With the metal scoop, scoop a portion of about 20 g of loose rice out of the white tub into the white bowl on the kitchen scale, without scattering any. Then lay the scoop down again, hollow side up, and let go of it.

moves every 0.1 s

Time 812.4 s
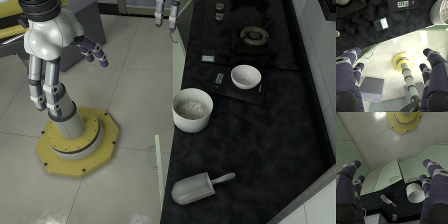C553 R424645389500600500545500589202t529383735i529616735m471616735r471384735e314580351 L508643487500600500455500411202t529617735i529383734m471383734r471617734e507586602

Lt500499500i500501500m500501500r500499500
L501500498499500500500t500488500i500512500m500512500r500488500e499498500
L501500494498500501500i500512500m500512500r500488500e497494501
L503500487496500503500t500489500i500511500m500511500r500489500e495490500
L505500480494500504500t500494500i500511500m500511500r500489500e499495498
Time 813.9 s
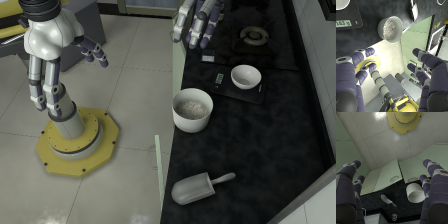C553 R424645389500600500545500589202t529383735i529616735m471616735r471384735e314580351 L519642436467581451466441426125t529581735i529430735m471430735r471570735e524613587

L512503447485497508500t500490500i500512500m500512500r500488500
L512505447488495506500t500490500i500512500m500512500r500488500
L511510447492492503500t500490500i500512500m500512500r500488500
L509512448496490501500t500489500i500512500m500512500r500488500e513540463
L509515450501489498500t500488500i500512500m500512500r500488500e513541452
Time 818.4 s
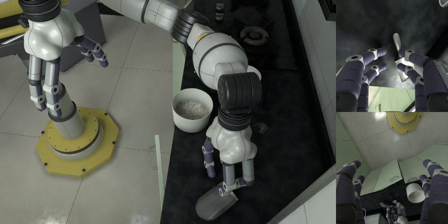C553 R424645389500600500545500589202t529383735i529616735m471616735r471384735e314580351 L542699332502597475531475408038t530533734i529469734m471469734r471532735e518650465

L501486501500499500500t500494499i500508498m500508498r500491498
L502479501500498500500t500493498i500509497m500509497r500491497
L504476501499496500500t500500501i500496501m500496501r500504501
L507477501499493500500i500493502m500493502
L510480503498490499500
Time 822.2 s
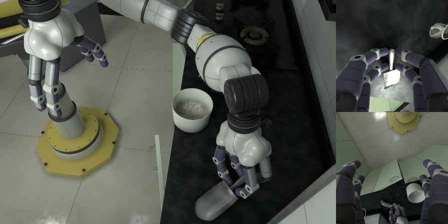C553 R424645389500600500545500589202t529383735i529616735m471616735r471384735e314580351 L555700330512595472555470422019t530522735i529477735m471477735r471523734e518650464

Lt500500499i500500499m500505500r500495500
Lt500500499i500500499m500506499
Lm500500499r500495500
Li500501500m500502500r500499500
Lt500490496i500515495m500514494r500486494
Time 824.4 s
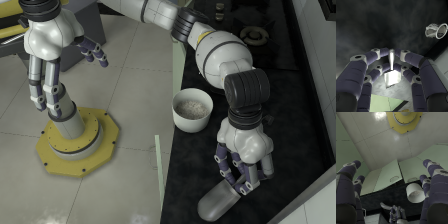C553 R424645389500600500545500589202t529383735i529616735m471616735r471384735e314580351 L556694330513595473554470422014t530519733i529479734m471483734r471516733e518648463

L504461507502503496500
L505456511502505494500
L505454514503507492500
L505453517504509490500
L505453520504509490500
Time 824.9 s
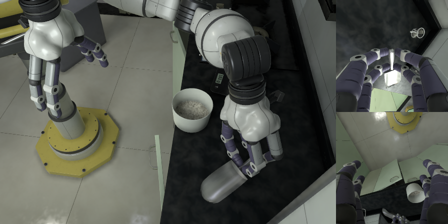C553 R424645389500600500545500589202t529383735i529616735m471616735r471384735e314580351 L559672337523594475541467415014t530519733i529479734m471483734r471516733e521637466

L503456523503510489500e510485516
L500462526503511488500e512490522
L498469530503512487500e514494527
L495474533503512487500
L492480538502512487500
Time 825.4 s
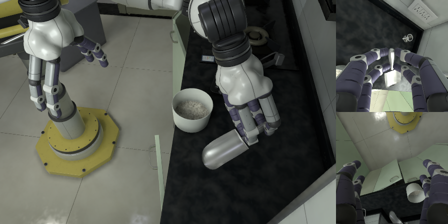C553 R424645389500600500545500589202t529383735i529616735m471616735r471384735e314580351 L559654349538588473518464408014t530519733i529479734m471483734r471516733e528632480

L490485539502512488500
L489487540502513488500
L487486542501513487500
L485486543500513488500
L483488544500514488500
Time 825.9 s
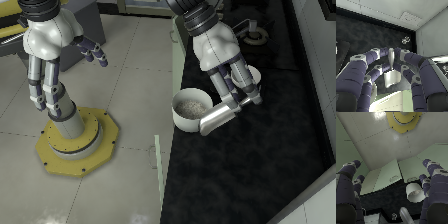C553 R424645389500600500545500589202t529383735i529616735m471616735r471384735e314580351 L553644371555574461484464408014t530519733i529479734m471483734r471516733e536633506

L483490545500514488500
L483491546500513488500
L485492540499511491500
L487495534499510493500
L491496524500507496500
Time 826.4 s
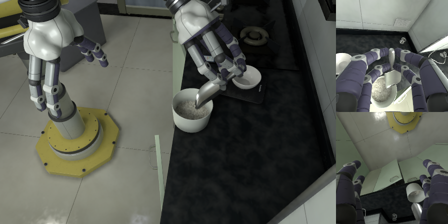C553 R424645389500600500545500589202t529383735i529616735m471616735r471384735e314580351 L545638392560560447456469416014t530519733i529479734m471483734r471516733e538632537

L494498515500504498500
hold
hold
L500500500501500501500
hold
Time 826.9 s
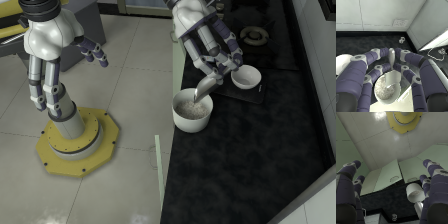C553 R424645389500600500545500589202t529383735i529616735m471616735r471384735e314580351 L543638396559559445453470417014t530519733i529479734m471483734r471516733e537631543

L499500500
L499504499501500499500
L498509498501501497500
L495518498502501493500
L493525499502502490500
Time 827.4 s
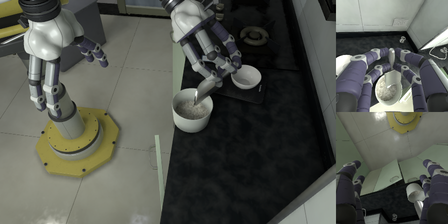C553 R424645389500600500545500589202t529383735i529616735m471616735r471384735e314580351 L543640396561557445451472417014t530519733i529479734m471483734r471516733e537632543

L490530499502502489500i500536482m500536482r500469485
L491531500502502489500
L492529500502501492500
L494527501501501495500
L496521501
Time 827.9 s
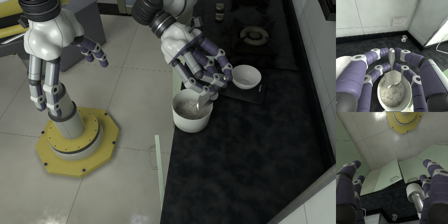C553 R424645389500600500545500589202t529383735i529616735m471616735r471384735e314580351 L538656395569547445445485418014t530519733i529479734m471483734r471516733e537638543

L498518501
L499514500501500502500
L500513500502500505500e500498502
L502510500502500509500e500494504
L503508500502500512500e500493506
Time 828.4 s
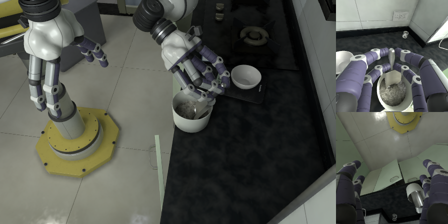C553 R424645389500600500545500589202t529383735i529616735m471616735r471384735e314580351 L538664396566551446446483418014t530519733i529479734m471483734r471516733e537638544

L503509499503501514500
L503508499503501514500
L503508500503500514500
L503510501502500514500
L502511500502500514500
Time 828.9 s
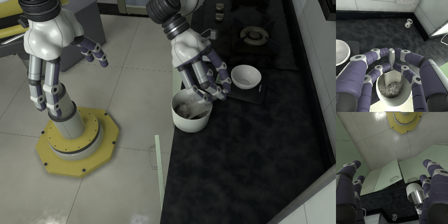C553 R424645389500600500545500589202t529383735i529616735m471616735r471384735e314580351 L539669395553567448450475417014t530519733i529479734m471483734r471516733e537636547

L502511500502500514500
L502509499502500513500
L502505499502500512500
L504499500502500510500
L508496499502500511500
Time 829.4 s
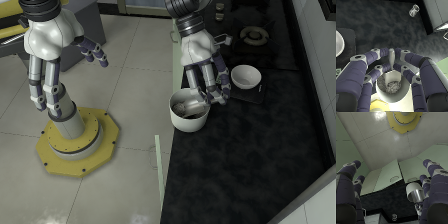C553 R424645389500600500545500589202t529383735i529616735m471616735r471384735e314580351 L539674395535580451457467416014t530519733i529479734m471483734r471516733e537636547

L513495499502499513500
L516494500502498514500
L517493500502497513500
L518493501502496513500
L517493501501496512500
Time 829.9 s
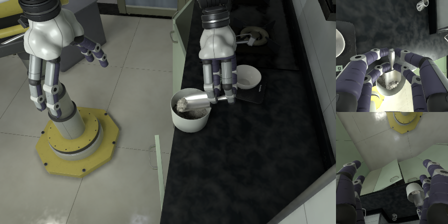C553 R424645389500600500545500589202t529383735i529616735m471616735r471384735e314580351 L546671395515588456469462413014t530519733i529479734m471483734r471516733e537635544

L516493501501496511500
L514492501501496509500
L512492502501497508500
L509494502500498506500
L506496502500498504500
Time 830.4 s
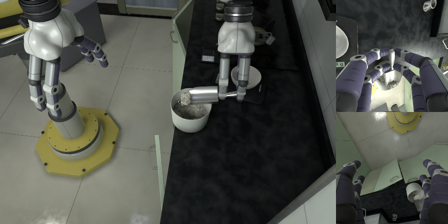C553 R424645389500600500545500589202t529383735i529616735m471616735r471384735e314580351 L552668396502590457481458411014t530519733i529479734m471483734r471516733e537635541

hold
hold
L500499500
L500499500
L500500500500500501500
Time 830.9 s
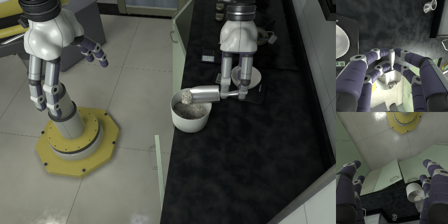C553 R424645389500600500545500589202t529383735i529616735m471616735r471384735e314580351 L553667397501590457482458411014t530519733i529479734m471483734r471516733e537635541

hold
hold
L500499500
hold
hold
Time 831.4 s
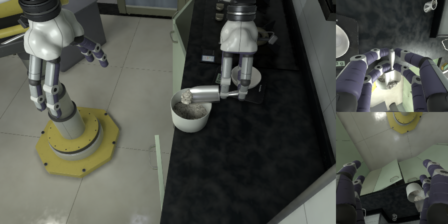C553 R424645389500600500545500589202t529383735i529616735m471616735r471384735e314580351 L553667397501590457482458411014t530519733i529479734m471483734r471516733e537635541

L506500507500498501500i500537482m500536481r500469486
L512500516499495501500
L523499531497491501500
L531499542496487501500
L537499551496484501500
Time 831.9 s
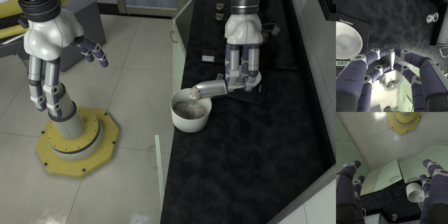C553 R424645389500600500545500589202t529383735i529616735m471616735r471384735e314580351 L560667405505590456491456411014t530519733i529479734m471483734r471516734e536633554

L537499554495483501500
L536499556495482500500
L534498556495482500500
L531498554496482499500
L529499552497482498500e477484547
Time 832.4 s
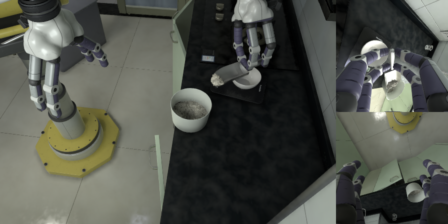C553 R424645389500600500545500589202t529383735i529616735m471616735r471384735e314580351 L581667436521585452522448417014t530519733i529479734m471483734r471516734e525623585

L527499551498482496500e477487542
L526499550498482495500
L523499548499482495500
L520499545500483495500
L520499542501483494500
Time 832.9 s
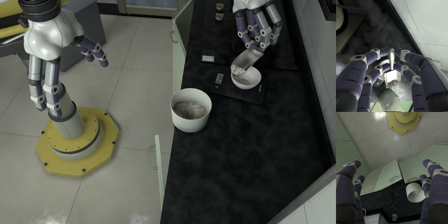C553 R424645389500600500545500589202t529383735i529616735m471616735r471384735e314580351 L594666462543581459542442430014t530519733i529479734m471483734r471516734e513615604

L519498535501485494500
L516495522504491493500
L514493509507498491500
L511490492510506489500
L508488482512512488500
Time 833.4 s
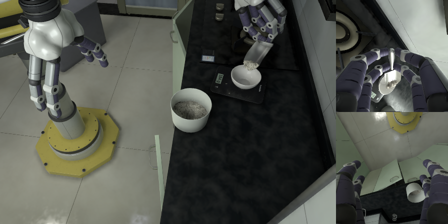C553 R424645389500600500545500589202t529383735i529616735m471616735r471384735e314580351 L603663472559575470540441430014t530519733i529479734m471483734r471516734e511613606

L504487475513515488500
L501488474512516487500e512508484
L499489474510516486500e508506489
L497489476508516486500e504504494
L495488476507517486500
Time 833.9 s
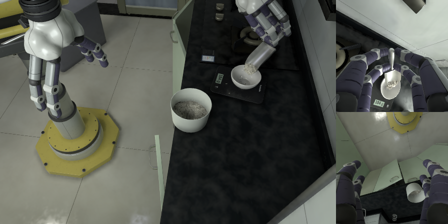C553 R424645389500600500545500589202t529383735i529616735m471616735r471384735e314580351 L604657460566568469509451413014t530519733i529479734m471483734r471516734e517616599

L493488476506518486500
L491489478505518486500
L489491481504518487500
L486492482502519486500
L485492485501519486500
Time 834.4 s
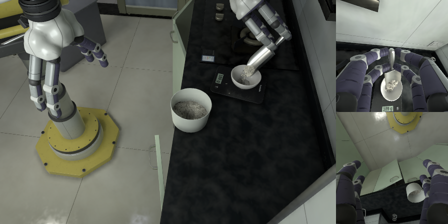C553 R424645389500600500545500589202t529383735i529616735m471616735r471384735e314580351 L600651447569554452466466412014t530519733i529479734m471483734r471516734e515614602

L483493488501519486500
L482494490500519486500
L481497492499519486500
L481498496498518487500
L481499499498518487500
